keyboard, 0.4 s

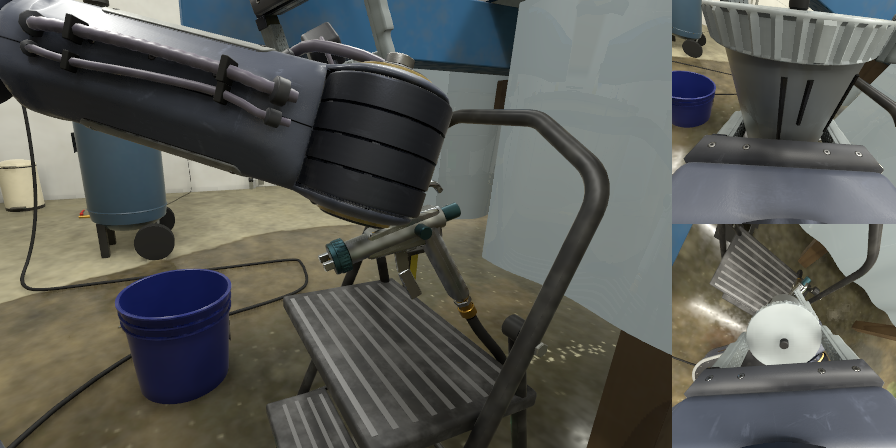R 0 -39 396, 33 94 6, 84 -27 -47, 99. L 32 57 418, 5 17 98, 94 -33 1, 87. Camera 802, 1 29 96, 100 -2 0

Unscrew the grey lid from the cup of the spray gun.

R> a4 r12 s1 x9 L> x10
